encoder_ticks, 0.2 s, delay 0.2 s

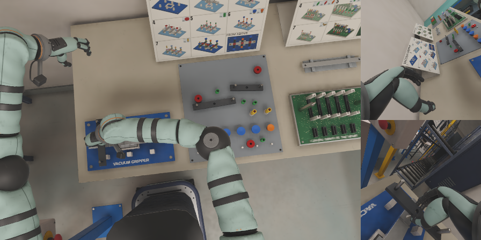R joints 85 18 -84 77 106 -47 -4, 437 145 81, 0 0 -100, 4 100 0, 19, tips 13 23 104, 20 54 105, 5 54 105. L joints 91 31 -43 36 118 -95 -12, 662 123 296, 0 0 -100, -49 87 0, 50, tips 13 -8 105, 20 -71 106, 5 -71 106. Torso joints 300. Base. Camera 308 -125 1042, 17 -2 -99, -15 -99 0
3017,2249,1089,2926,3253,1510,2006,19,13,23,104,20,54,105,5,54,105,3083,2403,1559,2453,3393,972,1912,50,13,-8,105,20,-71,106,5,-71,106,300,0,0,2048

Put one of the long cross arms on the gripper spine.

3017,2248,1088,2919,3259,1504,2006,4,15,41,98,19,44,102,5,46,102,3082,2404,1559,2454,3393,972,1912,50,13,-8,105,20,-71,105,5,-71,106,300,0,0,2048
